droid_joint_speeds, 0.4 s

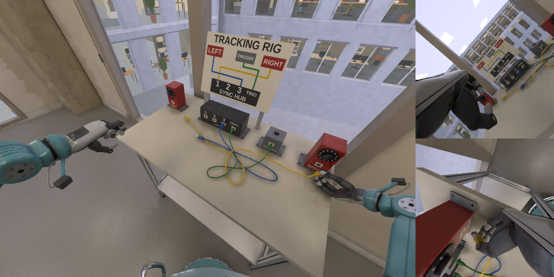R joints 0 19 42 93 67 -83 110, 429 -445 54, 84 54 0, 0 0 -100, 9, tips 15 34 124, 23 58 125, 6 58 125. L joints -11 76 5 126 63 -17 3, 467 291 218, 52 -24 -82, -66 50 -56, 16, tips 17 -25 107, 17 -68 108, 6 -43 74. Torso joints 363. Base. Head 0 46. Camera 130 0 570, 70 0 -72, 0 -100 0

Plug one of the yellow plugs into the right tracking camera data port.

[0.27, 0.40, -0.24, -0.60, 0.24, -0.36, -0.50, 1.00, 0.000, 0.000, 0.000, 0.000, 0.000, 0.000, 0.000, 0.000, 0.000, -0.01, 0.00, 0.00, 0.00, 0.00, 0.00, 0.00, 0.83, 0.000, 0.000, 0.000, 0.000, 0.000, 0.000, 0.000, 0.000, 0.000, 0.000, 0.000, 0.000, 0.000, 0.00, 0.00]
